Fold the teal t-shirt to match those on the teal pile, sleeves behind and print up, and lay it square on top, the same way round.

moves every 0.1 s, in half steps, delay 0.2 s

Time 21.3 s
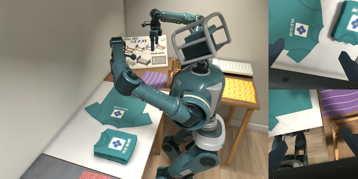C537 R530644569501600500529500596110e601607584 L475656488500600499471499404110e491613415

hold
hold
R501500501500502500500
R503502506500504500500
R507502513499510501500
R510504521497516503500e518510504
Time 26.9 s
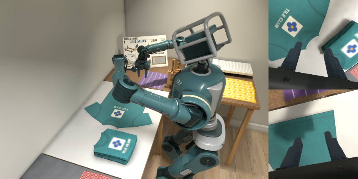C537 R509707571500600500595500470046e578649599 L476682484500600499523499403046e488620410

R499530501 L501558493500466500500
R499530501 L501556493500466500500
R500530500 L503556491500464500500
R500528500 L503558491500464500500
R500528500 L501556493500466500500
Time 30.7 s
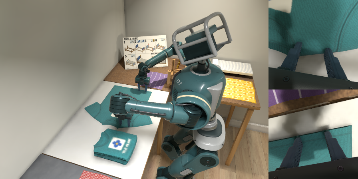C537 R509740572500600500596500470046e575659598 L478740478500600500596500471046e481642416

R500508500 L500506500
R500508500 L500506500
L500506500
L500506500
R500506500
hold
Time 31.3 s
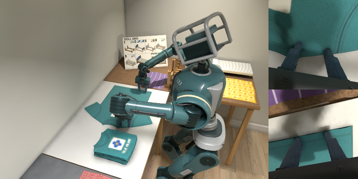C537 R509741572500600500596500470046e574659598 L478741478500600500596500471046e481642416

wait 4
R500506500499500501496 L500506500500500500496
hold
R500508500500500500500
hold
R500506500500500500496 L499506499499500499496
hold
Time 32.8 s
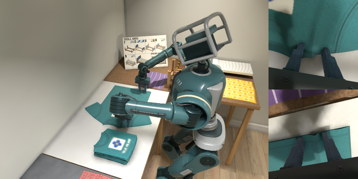C537 R509741572500600500596500470033e574659598 L478741478500600500596500471034e481643416

hold
R501508501500500500497 L501506499500500500497
hold
R501506501500500500497 L500506497499500499497
hold
R500506500500500500497 L501508499499500499497
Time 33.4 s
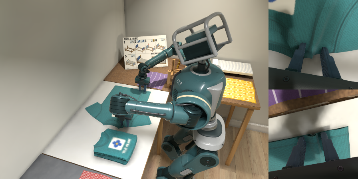C537 R509741572500600500596500470028e574659598 L478741478500600500596500470029e481642416

hold
R500508500 L501506499
hold
R500506500500500500496 L501506499500500500496
hold
hold
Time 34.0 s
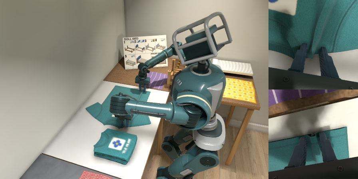C537 R509741572500600500596500470022e574659598 L478741478500600500595500470022e481642416

hold
R501508501500500500496 L500506497499500499496
hold
R501506501
hold
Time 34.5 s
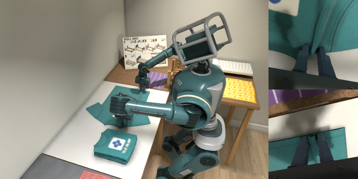C537 R509741572500600500596501470019e574659598 L478741478500600501595500470019e481642416

R501508501500500500495 L500508497499498499496
hold
R500506500 L501506499499500499497
hold
R500508500499500499495 L501506499499500499497
hold
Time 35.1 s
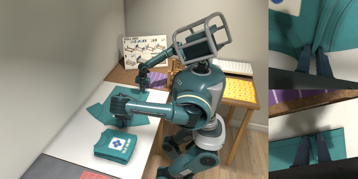C537 R509741572499600501596501470014e574659598 L478741478500600500596500471013e481643416

R501506501
hold
R501508501500500500497 L500508497500500500497
hold
L501506499499500499500
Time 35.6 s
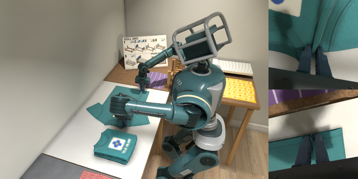C537 R509741572500600500596500470005e574659598 L478741478500600501596500471006e481643416

R500506500
hold
R501508501
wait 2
L500508497
R500506500
hold
R501508501 L501506499
hold
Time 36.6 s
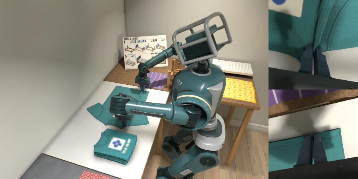C537 R509741572500600500596500470005e574659598 L478741478500600501596500471006e481643416

hold
hold
hold
R500506500
L500508497
R501508501
L501506499
hold
hold
hold
R500506500 L500508497
hold
L501506499
R501508501
hold
hold
hold
L500508497
R500506500
L501506499
R501508501
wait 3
R500506500 L500508497
hold
R501508501
L501506499
hold
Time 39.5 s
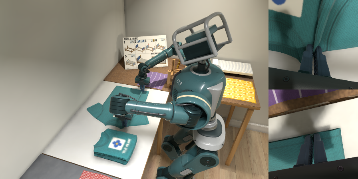C537 R509741572500600500596500470005e574659598 L478741478500600501596500471006e481643416

hold
hold
R500506500
hold
R501508501
L500508497
hold
L501506499
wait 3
R500506500
hold
hold
R501508501 L500508497
hold
L501506499
hold
hold
R501496499500500500500 L500496497
R501484499 L501484496499500501500
R501474499500500503500 L501472499
R501466499 L501466499501500501500
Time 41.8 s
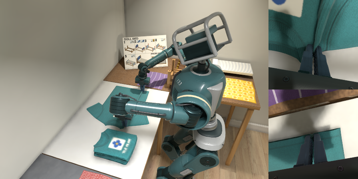C537 R509740572500600500596500471005e575659598 L478741478500600500596500471005e481642415

R501462499500500503500 L501462499501500501500
R501460499501500501500 L501460499500500503500
R501460499503500503500 L500458497500500503500
R500456497 L501456496500500503500
R500454497500500503500 L501454496500500503500
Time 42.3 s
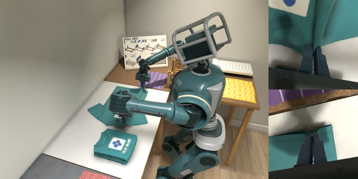C537 R509730572497600501596503471005e579656599 L479731477498600501596502471005e482635412

R501452499500500503500 L503452497500500503500
R503450497500500503500 L503450497500500503500
R500448497501500504500 L503450497503500503500
R500448497 L501448496503500503500e514466486
R501446499501500501500 L501446496500500503500
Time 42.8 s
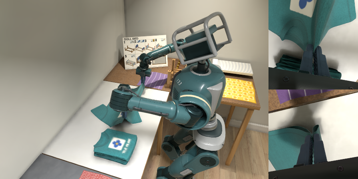C537 R510716571494600502595507471005e582653599 L479716476495600502595506471005e485628408

R503444497501500504500 L501442499500500503500
R501444496 L503444497500500503500
R501444496500500503500e506482500 L503444497501500504500
R500444497500500503500e501480499 L501444496
R501442499501500504500 L501442496500500503500
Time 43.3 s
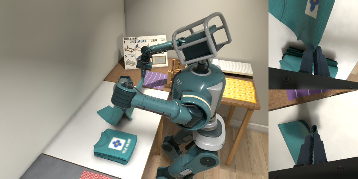C537 R510701570491600502595510471005e584649599 L480702475491600503595509471005e488619404

R503442497 L501442496500500503500
R503442497503500503500 L503442497501502504500
R500444497 L501444496501500504500
R501444496500500503500 L501446496500500503500
R501446496500500503500 L501444496500500503500e518474490
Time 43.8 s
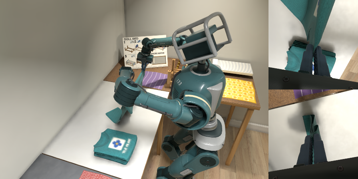C537 R510686570488599504595513471005e584645599 L480686475488599504595513471005e493613399

R501448499501500504500 L503446497501500504500
R500448497501500504500 L503446497501500504500
R500450497 L501450496500500503500
R501450499501500501500 L500452497500500503500
R501452499501500504500 L501454499500500503500
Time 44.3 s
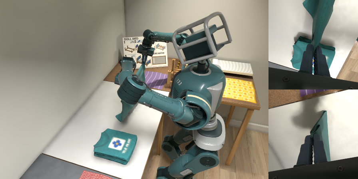C537 R510673569484599505594516471005e583641598 L480673474485599505594516471005e497608397

R501454499 L503454497500500503500
R501458496e496480496 L503458497500500503500
R500460497501500501500 L500460497500500503500
R501464499 L500464497e514484497
R501466499500500503500 L501466499501500501500
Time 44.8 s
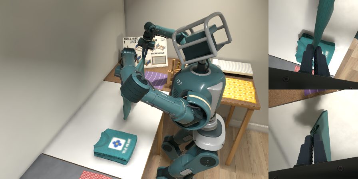C537 R511659568482598506594519471005e581637597 L481660473482598505594518471005e500604395

R501470499 L501470499
R501474499501500501500 L501474499500500503500
R499484499501500501500 L501484499
L500494500
hold
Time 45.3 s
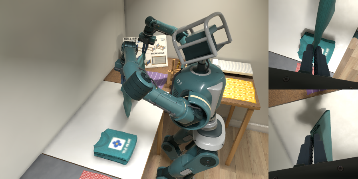C537 R511652568480598506594521471005e580634596 L481652473480598505594520471005e503601395

hold
hold
hold
hold
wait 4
R499510501 L497508500
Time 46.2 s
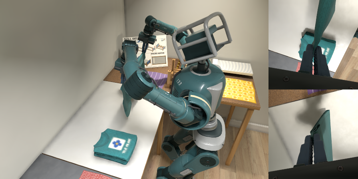C537 R511652568480598506593521471005e580634596 L481653473480598505594520471005e503601395

R496518501 L496518501
R492524503 L493526501503500500500
R490526504 L493528501
R489528503 L490528502
R484528504 L487528504
R482528507501500501500 L483528506500500503500
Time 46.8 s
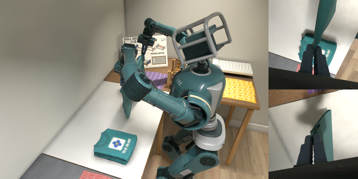C537 R509658569480598506593521471005e580637597 L479658473480598506594521471005e500604395

R479528507 L479528507
R475528509 L475528509
R470528510500500503500 L470528510
R468528510 L468530510501500501500e490510513
R466530512 L466528509
